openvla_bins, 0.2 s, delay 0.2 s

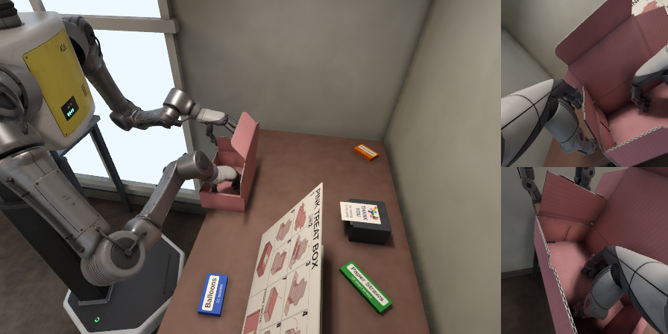R -93 82 1064, -4 67 74, 86 -36 37, 57, tips 13 15 133, 25 88 135, 6 89 134, -11 89 131. L -93 -101 1110, 35 73 59, -93 21 30, 72, tips 12 -8 134, 24 -96 135, 7 -96 135, -12 -96 131. Base. Camera 1551, -1 -76 -65

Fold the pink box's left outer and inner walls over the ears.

128 128 128 128 128 128 145 128 128 128 128 128 128 128 128 128 128 128 128 125 135 128 133 133 157 181 128 128 128 128 128 128 128 128 128 128 128 128 128 128 128
